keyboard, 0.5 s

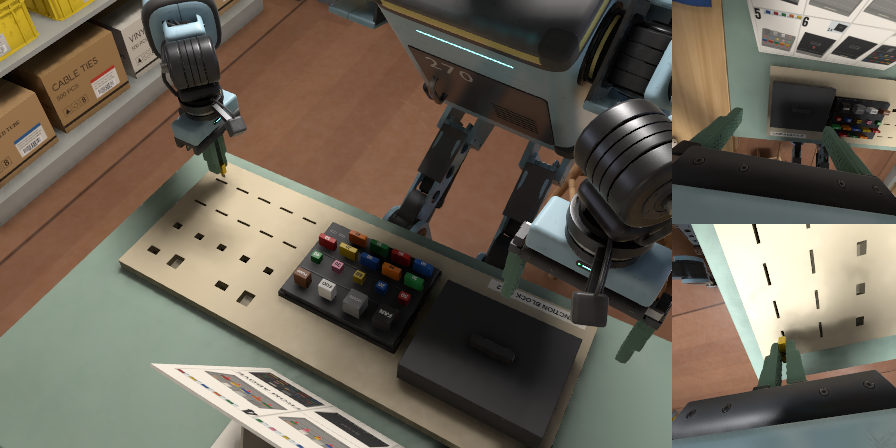R -231 755 782, 0 100 0, -53 0 -85, 8. L 210 533 327, 0 100 0, -79 0 62, 110. Camera 819, -2 76 64, 100 3 0

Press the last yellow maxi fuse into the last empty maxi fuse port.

R> d59 r33 s40 x8
